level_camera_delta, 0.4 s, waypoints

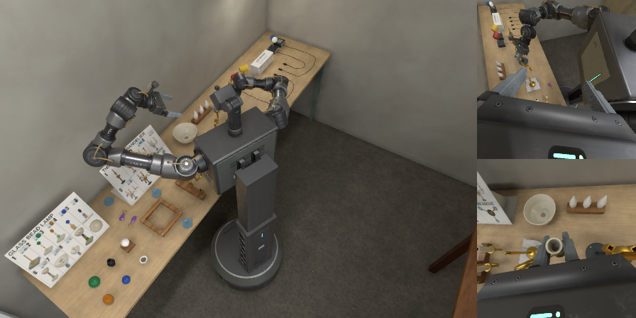R -204 1471 1500, -61 77 21, 32 0 95, 23. L -340 1065 1100, 69 62 37, 44 6 -90, 110. Base. Camera 1752, -3 80 59, 100 4 0

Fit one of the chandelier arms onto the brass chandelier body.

R503392529497514496477 L500500500 B500500500
